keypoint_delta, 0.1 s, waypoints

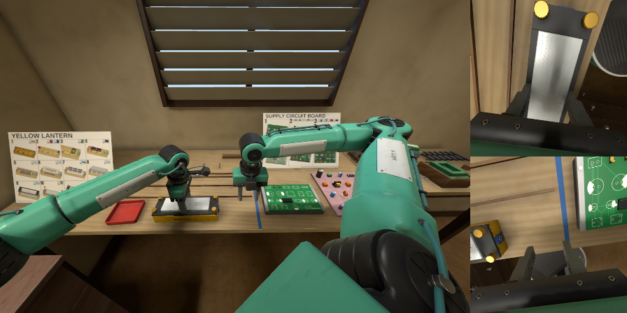R 49 443 389, 0 100 0, 100 0 2, 47. L -187 485 395, 0 100 1, 2 1 -100, 57. Base. Camera 548, 0 56 83, 100 0 0

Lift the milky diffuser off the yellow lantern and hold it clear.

R500500500499499500499499501 L500493500500499503501500494
